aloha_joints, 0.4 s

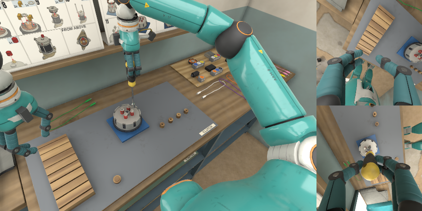R joints 122 45 -80 63 -72 103 61, 563 -118 336, 1 -3 -100, -97 24 -1, 23, tips 0 -21 145, 12 21 146, -12 19 147. L joints 99 64 -54 97 -79 109 -2, 479 209 293, 0 0 -100, 50 -87 0, 30, tips 0 24 145, 12 -23 147, -12 -23 147. Torso joints 456. Base. Camera 130 133 692, 50 -47 -73, -60 -79 9
[1.734, 1.121, -0.936, 1.689, -1.377, 1.908, -0.043, 0.23, 0.000, 0.024, 0.145, 0.012, -0.023, 0.147, -0.012, -0.023, 0.147, 2.138, 0.782, -1.397, 1.105, -1.259, 1.791, 1.057, 0.19, 0.000, -0.021, 0.145, 0.012, 0.021, 0.146, -0.012, 0.019, 0.147, 0.456, 0.000, 0.000, 0.000]

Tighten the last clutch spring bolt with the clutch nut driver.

[1.734, 1.121, -0.936, 1.689, -1.377, 1.908, -0.042, 0.23, 0.000, 0.024, 0.145, 0.012, -0.022, 0.147, -0.012, -0.023, 0.147, 2.104, 0.773, -1.325, 1.109, -1.312, 1.829, 0.223, 0.07, 0.000, -0.008, 0.141, 0.012, 0.011, 0.143, -0.012, 0.008, 0.143, 0.456, 0.000, 0.000, 0.000]
